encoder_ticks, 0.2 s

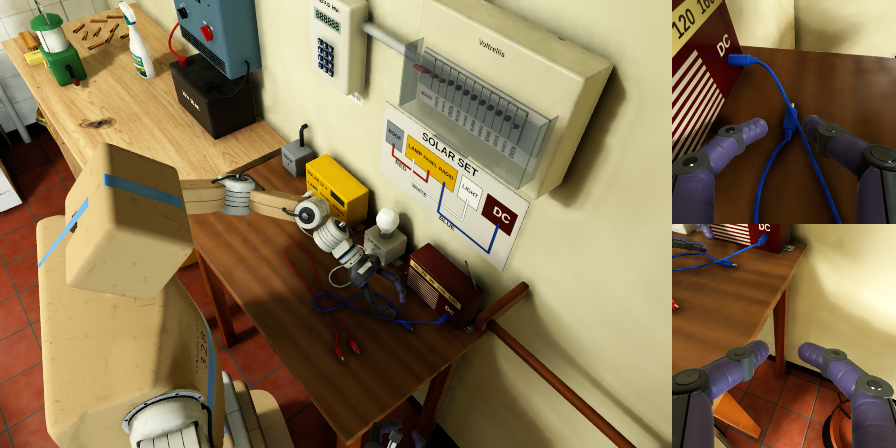R joints -3 51 14 129 -60 -16 161, 419 -291 116, 69 50 -53, 57 -82 -2, 22, tips 0 -20 146, 0 19 147. L joints 58 21 -64 72 -36 -6 141, 558 10 54, 43 -74 -52, -87 -48 -4, 26, tips 0 22 146, 0 -21 146. Torso joints 455. Base. Camera 145 -583 1140, 26 61 -75, 92 -39 0
2018,2623,2209,3514,1363,1867,3882,22,0,-20,146,0,19,147,2711,2286,1320,2872,1644,1980,3657,26,0,22,146,0,-21,146,455,0,0,2048

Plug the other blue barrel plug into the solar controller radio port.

2018,2623,2209,3514,1363,1867,3882,22,0,-19,146,0,19,147,2695,2282,1327,2867,1651,1970,3672,26,0,22,146,0,-21,146,455,0,0,2048
